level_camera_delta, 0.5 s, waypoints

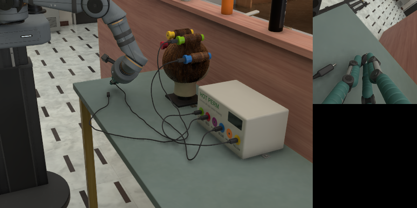R -177 614 1574, -34 56 76, -23 -83 51, 15. Base. Camera 659, 0 42 91, 100 0 0

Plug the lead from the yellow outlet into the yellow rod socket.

R535397465501565500485 B500500500
